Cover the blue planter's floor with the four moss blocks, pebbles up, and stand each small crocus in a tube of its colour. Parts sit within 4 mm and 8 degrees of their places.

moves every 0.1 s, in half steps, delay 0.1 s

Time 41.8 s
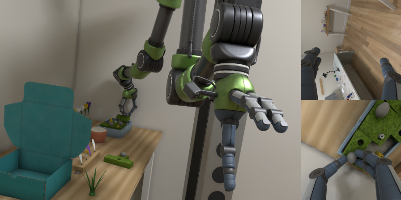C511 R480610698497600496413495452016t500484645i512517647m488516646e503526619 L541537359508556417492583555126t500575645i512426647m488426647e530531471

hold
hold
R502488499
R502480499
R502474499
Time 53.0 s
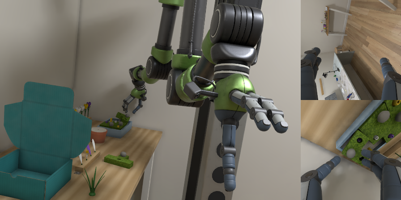C511 R483606697468595507424479439045t500469645i512531646m488531646e514531602 L541537359508556417492583555126t500575645i512426647m488426647e530531471

R489532502t500505500i500495500m500495500
R494528501t500505500i500495500m500495500
R498520501t500504500i500495500m500495500
R500512500t500504500i500495500m500495500
Rt500504500i500495500m500495500
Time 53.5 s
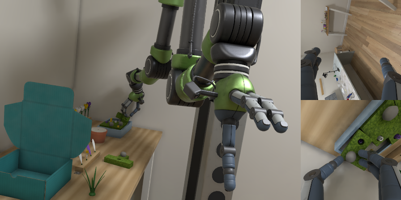C511 R481611697470595508423481439031t500476645i512524646m488524646e513531604 L541537359508556417492583555126t500575645i512426647m488426647e530531471

Rt500504500i500495500m500495500
Rt500504500i500495500m500495500
Rt500504500i500495500m500495500
Rt500504500i500495500m500495500
Rt500499500i500501500m500495500
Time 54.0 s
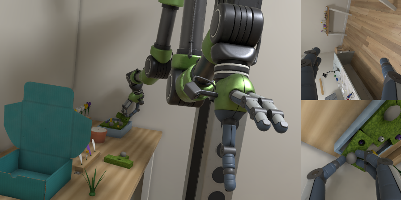C511 R481612697470595508423481439018t500481645i512517647m488516647e513531604 L541537359508556417492583555126t500575645i512426647m488426647e530531471

Rt500501500i500499500m500499500
R501500502t500503499i500498499m500499499
Rt500504499i500497499
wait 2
R500498500499502498500
R500494500497502495500
